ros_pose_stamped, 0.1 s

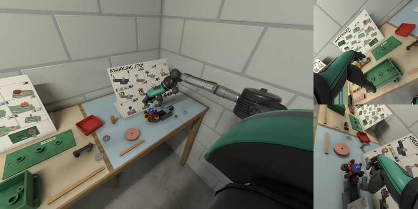R 528 -372 944, 4 7 -100, 59 80 8, 13, tips 17 27 107, 17 67 108, 6 43 75, -10 40 66, -21 39 60. L 439 264 1102, 0 0 -100, -100 0 0, 96, tips 15 12 123, 21 -106 124, 4 -106 125, -13 -107 122, -28 -104 102. Base. Head -38 34. Camera 101 -54 1368, 61 -50 -61, -61 -79 4
right_pose: {position: {x: 0.5276, y: -0.3720, z: 0.9437}, orientation: {x: 0.312, y: 0.949, z: 0.038, w: 0.011}}
right_gripper: {position: 0.0135}
right_thumb: {thumb_x: 0.0172, thumb_y: 0.0269, thumb_z: 0.1065}
right_index: {index_x: 0.0171, index_y: 0.0674, index_z: 0.1082}
right_middle: {middle_x: 0.0063, middle_y: 0.0433, middle_z: 0.0747}
right_ring: {ring_x: -0.0098, ring_y: 0.0402, ring_z: 0.0658}
right_little: {little_x: -0.0214, little_y: 0.0390, little_z: 0.0600}
left_pose: {position: {x: 0.4391, y: 0.2638, z: 1.1021}, orientation: {x: 0.707, y: -0.707, z: 0.000, w: 0.000}}
left_gripper: {position: 0.0960}
left_thumb: {thumb_x: 0.0151, thumb_y: 0.0120, thumb_z: 0.1231}
left_index: {index_x: 0.0211, index_y: -0.1057, index_z: 0.1242}
left_middle: {middle_x: 0.0040, middle_y: -0.1062, middle_z: 0.1253}
left_ring: {ring_x: -0.0125, ring_y: -0.1069, ring_z: 0.1215}
left_little: {little_x: -0.0281, little_y: -0.1044, little_z: 0.1022}
base: {forward: 0.0000, left: 0.0000, turn_left: 0.000}
head: {pan: -0.657, tilt: 0.598}

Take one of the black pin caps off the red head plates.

right_pose: {position: {x: 0.5330, y: -0.3644, z: 0.9433}, orientation: {x: 0.256, y: 0.966, z: 0.038, w: 0.008}}
right_gripper: {position: 0.0138}
right_thumb: {thumb_x: 0.0172, thumb_y: 0.0268, thumb_z: 0.1062}
right_index: {index_x: 0.0175, index_y: 0.0665, index_z: 0.1077}
right_middle: {middle_x: 0.0063, middle_y: 0.0435, middle_z: 0.0742}
right_ring: {ring_x: -0.0098, ring_y: 0.0396, ring_z: 0.0655}
right_little: {little_x: -0.0210, little_y: 0.0390, little_z: 0.0595}
base: {forward: 0.0001, left: 0.0002, turn_left: 0.000}
head: {pan: -0.654, tilt: 0.597}
